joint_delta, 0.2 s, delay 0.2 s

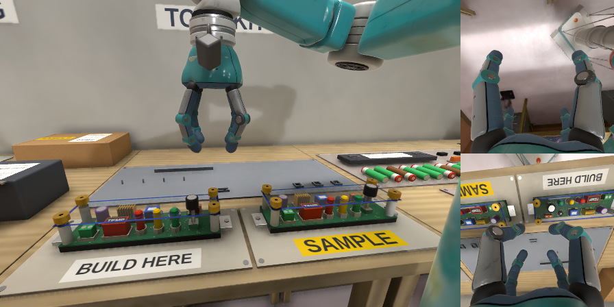R joints 68 69 -49 128 96 -99 72, 361 -256 989, 2 0 -100, 100 3 2, 54, tips 0 -34 123, 33 0 123, 0 33 123, -33 0 123. L joints 87 103 -51 119 -58 108 -46, 311 399 1147, 0 0 -100, 0 -100 0, 126, tips 0 73 123, 73 0 123, 0 -73 123, -73 0 123. Torso joints 418. Base. Head -46 17. Camera 142 -67 1056, 67 -69 -29, -72 -70 0

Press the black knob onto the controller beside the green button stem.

R439616538468523523356510t500495500i505500500m500505500r495500500 L500500500500500500499500 B500500500
